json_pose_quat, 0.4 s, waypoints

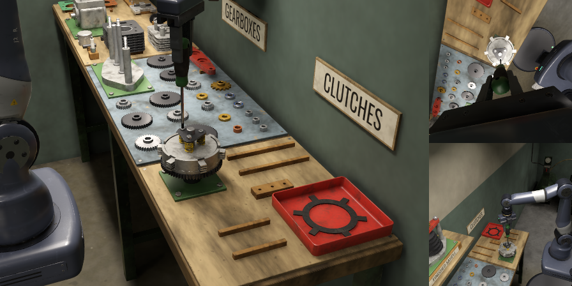R 433 116 302, -1 0 -100, -73 -68 1, 32. Base. Camera 83 -880 715, 33 79 -51, 92 -39 0
{"arm": {"position": [0.433, 0.116, 0.302], "rotation": [0.004, 0.916, -0.401, -0.003], "gripper": 0.032}, "base": [0.000, 0.000, 0.000]}

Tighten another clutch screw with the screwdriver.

{"arm": {"position": [0.429, 0.115, 0.301], "rotation": [0.005, 0.624, -0.782, 0.003], "gripper": 0.021}}
